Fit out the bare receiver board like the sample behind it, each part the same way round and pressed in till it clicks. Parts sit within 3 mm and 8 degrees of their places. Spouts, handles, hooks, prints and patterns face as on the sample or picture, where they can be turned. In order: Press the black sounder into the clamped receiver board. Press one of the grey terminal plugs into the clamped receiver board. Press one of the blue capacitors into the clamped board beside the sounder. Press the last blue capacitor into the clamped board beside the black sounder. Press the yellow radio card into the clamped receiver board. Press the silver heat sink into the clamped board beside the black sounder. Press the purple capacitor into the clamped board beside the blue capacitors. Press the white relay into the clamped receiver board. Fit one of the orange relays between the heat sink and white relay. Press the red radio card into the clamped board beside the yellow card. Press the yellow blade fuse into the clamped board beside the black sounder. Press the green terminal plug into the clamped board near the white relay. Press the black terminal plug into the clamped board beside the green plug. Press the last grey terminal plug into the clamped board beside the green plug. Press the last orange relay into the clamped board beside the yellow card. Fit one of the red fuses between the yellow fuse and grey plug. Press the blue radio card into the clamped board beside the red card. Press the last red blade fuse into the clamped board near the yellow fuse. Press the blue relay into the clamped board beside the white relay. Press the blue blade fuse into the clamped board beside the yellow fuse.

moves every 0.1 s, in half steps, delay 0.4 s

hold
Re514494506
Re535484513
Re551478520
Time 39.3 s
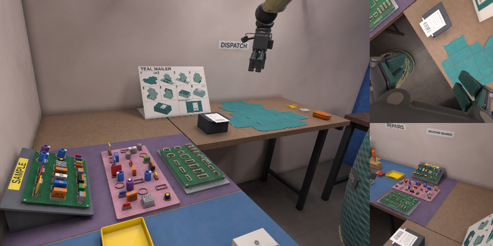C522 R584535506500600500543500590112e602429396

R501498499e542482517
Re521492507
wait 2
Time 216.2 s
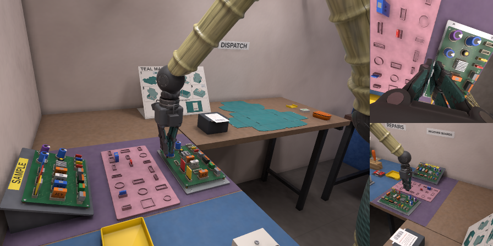C522 R494594424499600500592501539006e564444385

hold
hold
hold
R500502500
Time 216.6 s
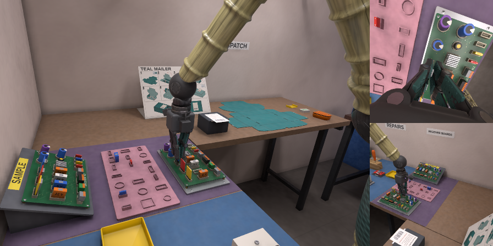C522 R500598425500600500592500539006e564444387

R501504499
R500506497
R499510499
R500510500
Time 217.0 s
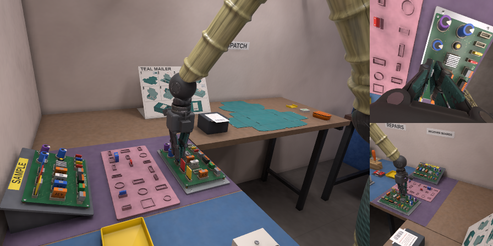C522 R500598425500600500592500539006e564444387

R500512500
R500514500
R500516500
R500518500
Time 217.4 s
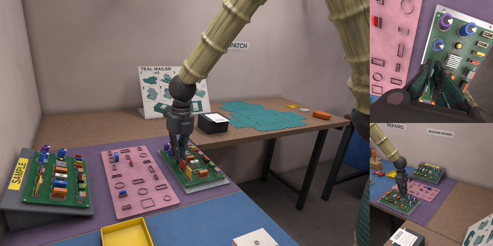C522 R500600424500600500592500539006e563445388

R500518500
R500524500
R500528500
R500534500
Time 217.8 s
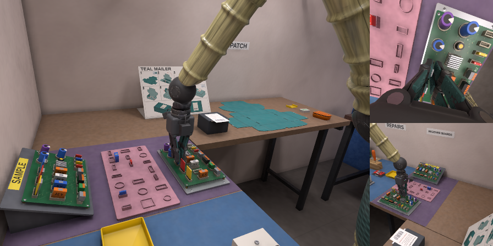C522 R500601424500600500592500539006e562446388

R500538500
R497504500
hold
R500504500
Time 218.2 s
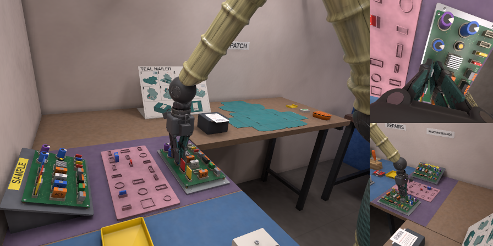C522 R500601424499600500592501539006e562446389

hold
hold
hold
R500500500
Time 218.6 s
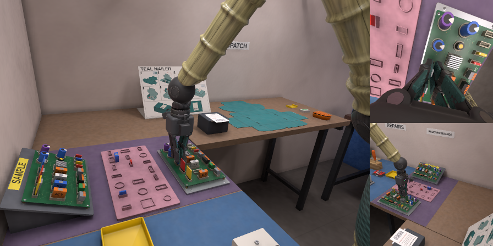C522 R500601424500600500592500539006e562446388

hold
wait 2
R500500500500500500513
hold
hold
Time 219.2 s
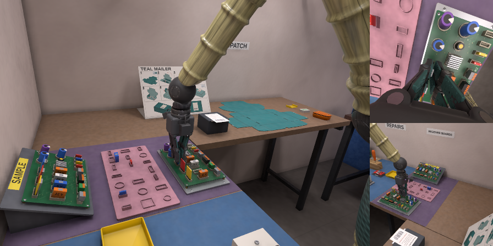C522 R500601424500600500592500539006e562446388

hold
hold
R501488499
R501474499
R496466499
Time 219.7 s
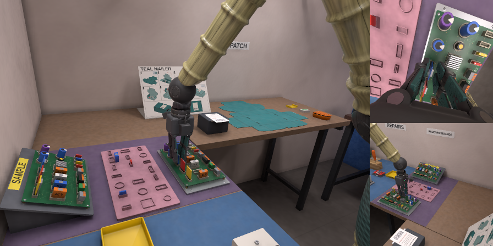C522 R500601425500600500592500539019e562446388

R486464500
R462472501
R438482499
R422496498
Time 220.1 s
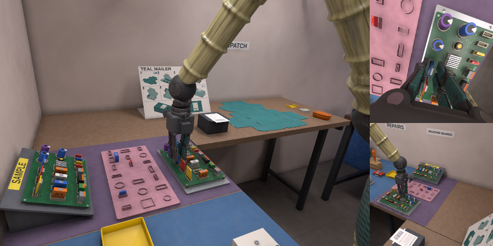C522 R500597424500600500592500539019e565444387

R418506499
R419514501
R419520501
R418526499
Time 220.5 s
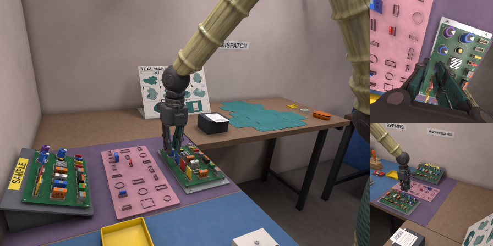C522 R490592425500600500592500539019e561447385

R421528499
R436524501
R458520500
R480512500
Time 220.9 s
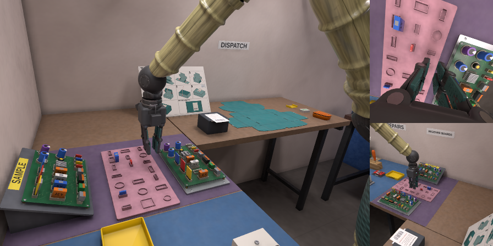C522 R470596425500600500592500539019e550457386

R494504500
hold
hold
R497510497
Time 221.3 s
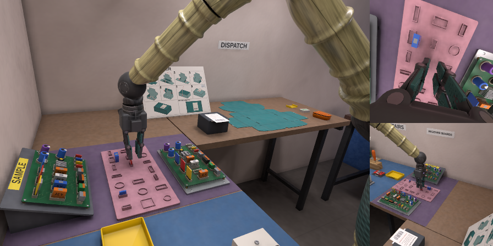C522 R460601425500600500592500539019e543464387

R493522496
R494526497
R499524499
R503514500
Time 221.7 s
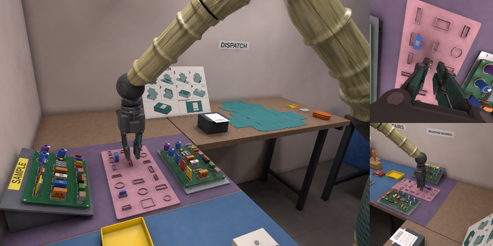C522 R460601425500600500592500539019e543464387

hold
hold
hold
R500498500500500500481
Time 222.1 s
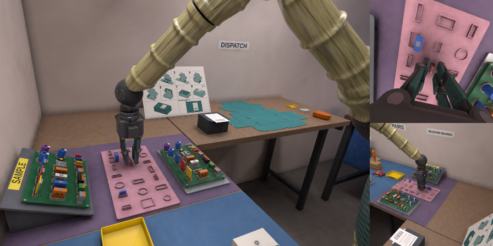C522 R459606424500600500592500539019e541467387

hold
hold
hold
hold
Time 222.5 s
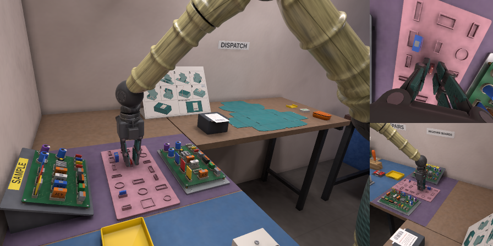C522 R459606424500600500592500539018e541467388

hold
R500496500
R500490500
R501484499
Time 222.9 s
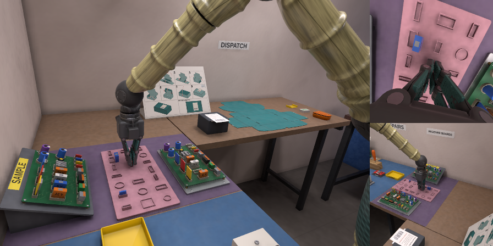C522 R459606424500600500592500539004e541467388

R501480499
R508478503501494499500
R520478512501482499500
R531478520500474500500
R539478526500468500500
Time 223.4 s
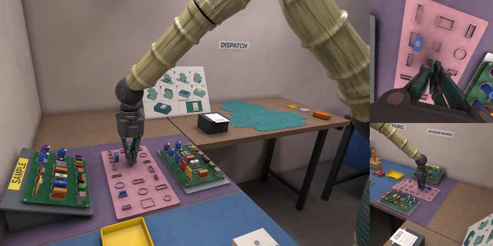C522 R459603424500600500592500539004e542465387

R542478529500464500500
R542478529500462500500
R544478527500462500500
R545478529501462499500
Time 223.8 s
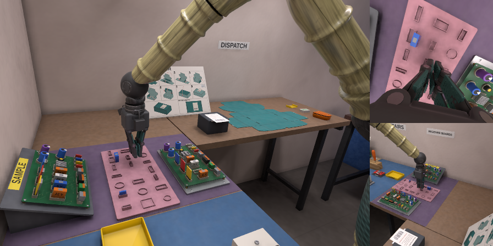C522 R465599428500600500584500555004e547459392

R545476529501462499500
R544478527501464499500
R545480529500464500500
R545480529499464499500
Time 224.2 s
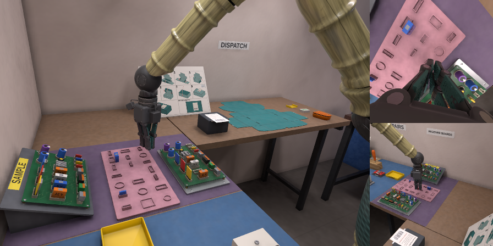C522 R474594435499600500564500577004e555452402

R544480530500462497500
R542482529501462499500
R544484527500464500500
R544488527500464500500
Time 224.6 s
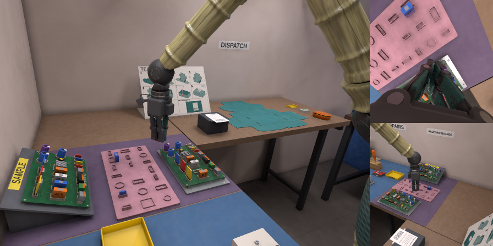C522 R484590441499600500541500591004e564445412

R544494527501462499500
R542498529501462499500
R544508527500464500500
R544518530500464500500
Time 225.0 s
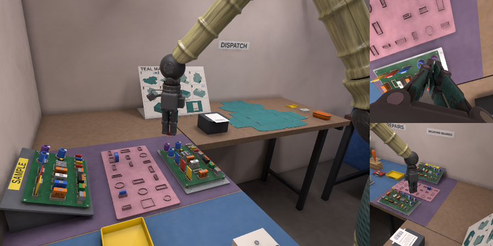C522 R495586448500600500510500599004e574441423

R544534530500462500500
R541548527501462499500
R537552523501468499500
R527540516500478500500
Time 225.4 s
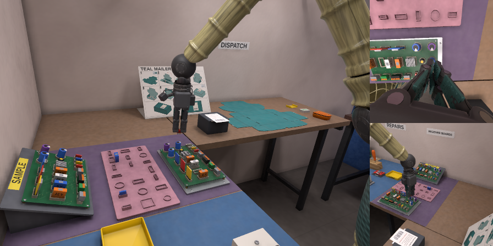C522 R503588453500600500486500599004e581440434

R515524510501488501500
hold
R501500499500498500500
hold
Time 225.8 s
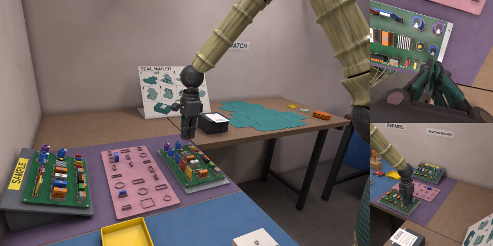C522 R511598459500600500463500593004e582444444

hold
R500500500
R500502500
R500506500
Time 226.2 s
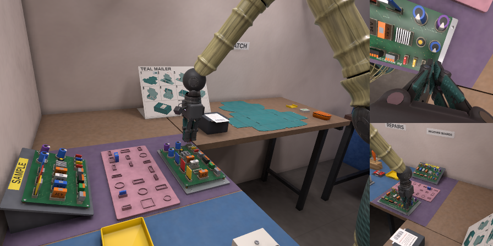C522 R511599459500600500460500592004e582444445

R500508500
R501510499
R501510499
R500512500
